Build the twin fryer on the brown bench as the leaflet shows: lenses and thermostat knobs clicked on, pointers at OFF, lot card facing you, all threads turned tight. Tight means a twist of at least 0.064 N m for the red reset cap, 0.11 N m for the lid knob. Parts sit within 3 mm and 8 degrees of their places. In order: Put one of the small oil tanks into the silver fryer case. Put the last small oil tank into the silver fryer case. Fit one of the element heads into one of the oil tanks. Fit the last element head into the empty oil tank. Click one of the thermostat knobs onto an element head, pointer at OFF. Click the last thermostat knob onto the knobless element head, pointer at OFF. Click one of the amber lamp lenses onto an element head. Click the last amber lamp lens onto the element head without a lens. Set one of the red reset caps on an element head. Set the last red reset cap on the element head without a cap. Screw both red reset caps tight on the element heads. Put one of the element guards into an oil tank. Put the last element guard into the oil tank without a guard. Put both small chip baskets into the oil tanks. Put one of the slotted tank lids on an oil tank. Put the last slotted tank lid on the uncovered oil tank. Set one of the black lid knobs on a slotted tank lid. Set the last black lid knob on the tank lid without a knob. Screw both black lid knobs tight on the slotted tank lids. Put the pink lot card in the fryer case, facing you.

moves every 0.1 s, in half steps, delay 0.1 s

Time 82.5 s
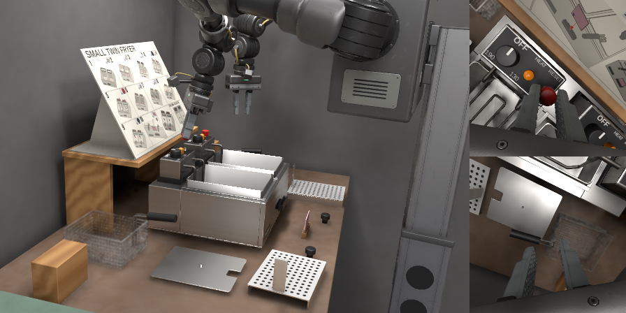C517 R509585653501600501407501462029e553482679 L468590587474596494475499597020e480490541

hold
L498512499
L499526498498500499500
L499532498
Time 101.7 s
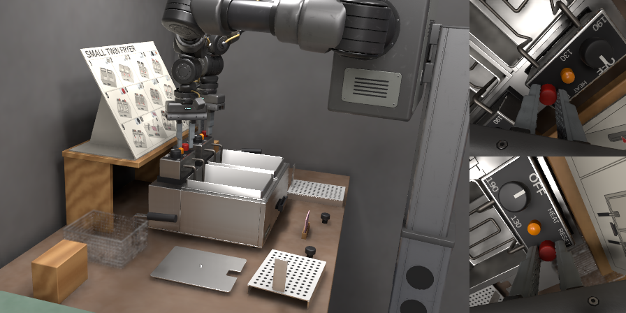C517 R480598629500600500427500568020e528499655 L468598587501600501400501492020e473502532

R499500498501630498500 L499500498499624502500
R499500498501632498500 L499500498499626502500e512468516
R499500498500630500500e501516502 L499500498500624500500e509478511
R499500498500630500500e501506504 L498500499500624500500e514466517
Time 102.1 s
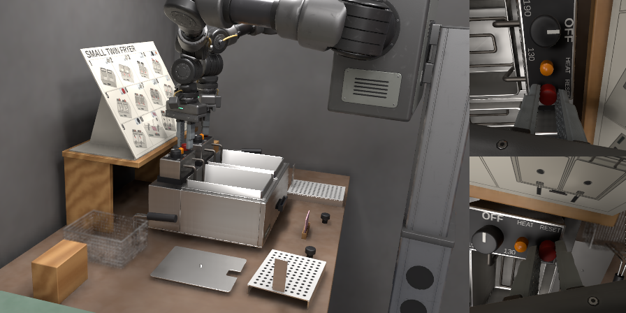C517 R480598629501600500494500600020e529504656 L469598587500600500420500560020e474498533

R499500498500630500500e500498500 L498500499500624500500e509478511
R499500498500632500500e500500500 L498500499501624502500e505488506
R500500500500632500500e500500500 L498500499501624502500e499504498
R500500500500630500500e501500502 L498500499502622501500
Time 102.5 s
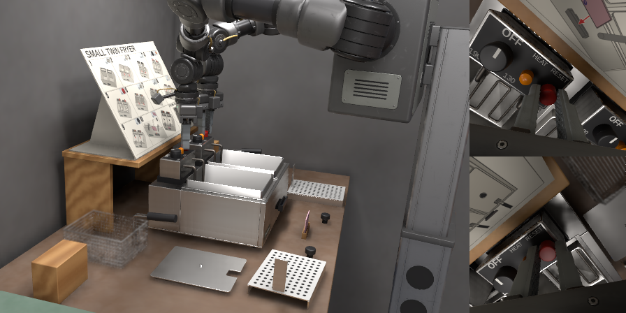C517 R480598629500600500573500569020e529505657 L469598587500600500490500600020e476494535

R500500500500632500500e500504500 L498500499500624500500e500502500
R500500500500632500500e499500498 L500500500500624500500e500502500
R500500500500630500500e499500498 L500500500500622500500e499504498
R501500498500630500500e499500498 L500500500502624501500e501496498
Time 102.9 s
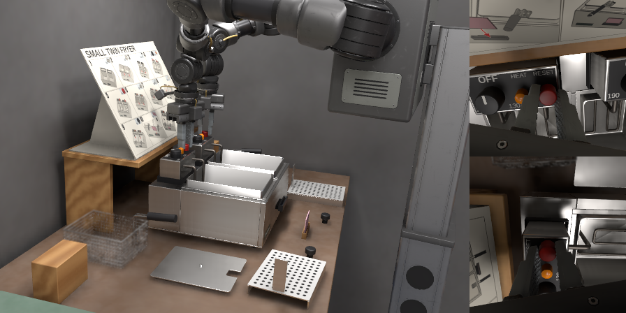C517 R480598629500600500597500477020e529505657 L469598587501600500574500568020e476494535

R501500498500630500500e499500498 L500500500502624501500e499502498
R501500498500630500500e499506502 L500500500500622500500
R501500498500632500500e501502498 L500500500500622500500e500500500
R501500498498632499500e499498498 L500500500500624500500e499504498
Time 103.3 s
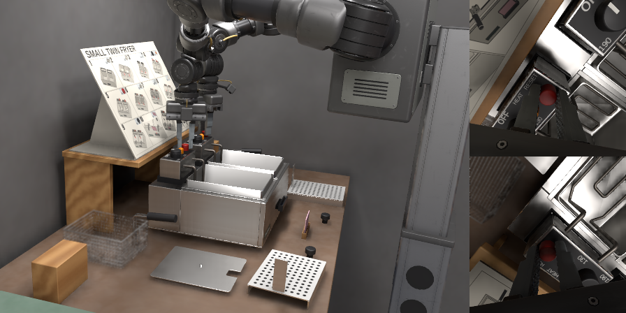C517 R480598629500600500545500411020e529506657 L468598587500600500600500492020e476494536

R500500500498630499500e499496498 L500500500501624498500e499502498
R500500500500616500500 L500500500500624500500e500500500
R500500500500598500500 L500500500502622501500e500500500
R500500500500560500500 L500500500500610500500e500500500
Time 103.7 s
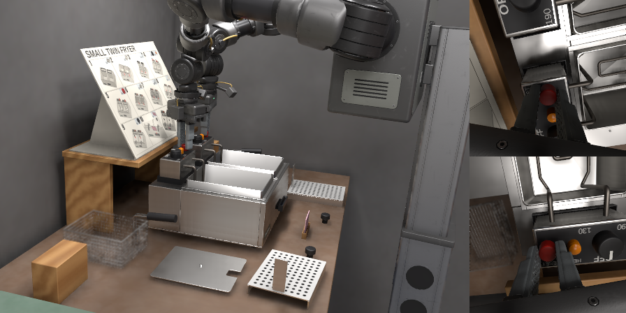C517 R480598629500600500476500403020e529505657 L468598587500600500569500428020e476494536

R500500500500526500500 L500500500500590500500
L500500500500556500500
hold
hold
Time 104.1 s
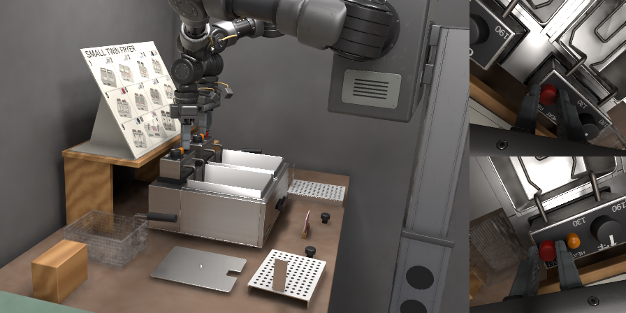C517 R480598629500600500458500409020e529507657 L468598587500600500524500403020e476493536

L502500501500500500500
hold
R500500500500500500510 L500500500500500500510
R500500500500500500503 L500500500500500500503
R500496500500490500500 L500494500500490500500
R501486498500472500500 L500486500500472500500
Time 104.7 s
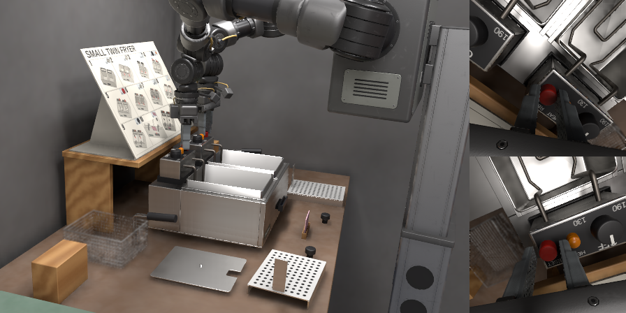C517 R480598629500600500459500409030e529507657 L468598587500600500524500403027e476493536

R499482498500440500497 L501482498500440500497
R499488498500408500500 L501488498500406500500
R501496498500384500500e497470495 L501496498500382500500
R500500500500374500500 L500500500500372500500
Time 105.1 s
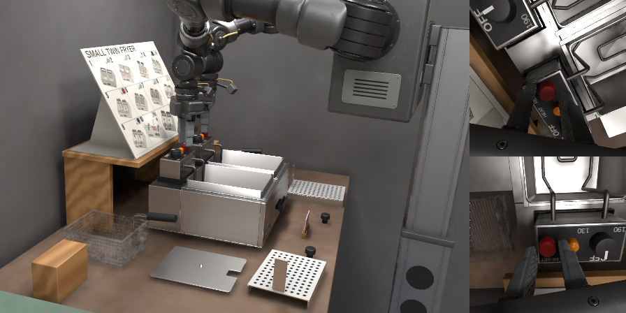C517 R480596629500600500502500400027e529504657 L469596587500600500564500423030e475494534

R500500500500372500500 L500502500500370500500
R500500500500374500500e496466486 L500502500500372500500
R502500501500374500500 L501500498500370500500
R502498501500374500500 L501498498500370500500e496518493
